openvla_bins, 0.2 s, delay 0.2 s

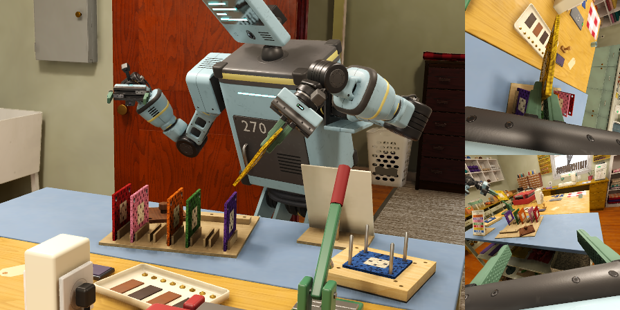R -359 -186 2277, 3 36 -93, -100 -3 -4, 110. L 79 -21 1467, -65 75 -15, -76 -64 9, 6. Base. Camera 548, 2 -98 -20

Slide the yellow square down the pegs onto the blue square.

128 128 128 128 128 128 255 160 141 123 140 127 155 1 128 128 128
